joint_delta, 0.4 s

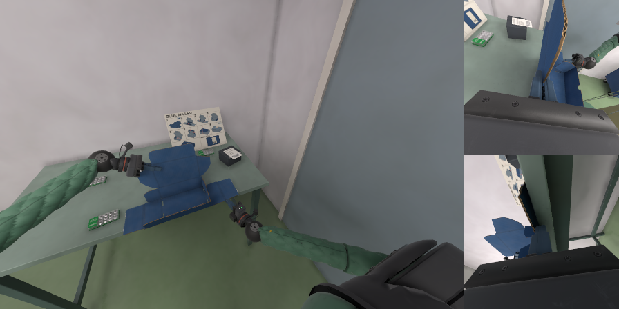R joints -1 47 -40 120 -64 -33 8, 639 -211 845, 96 27 0, 0 -1 -100, 0. L joints 56 45 -60 100 116 -54 -54, 787 77 1050, 0 -89 -45, -100 -2 3, 3. Torso joints 752. Base. Camera 141 -34 1528, 75 -31 -58, -38 -93 0

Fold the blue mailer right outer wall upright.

R547521478541596488431500 L497499500499502500498497 T499 B500500500
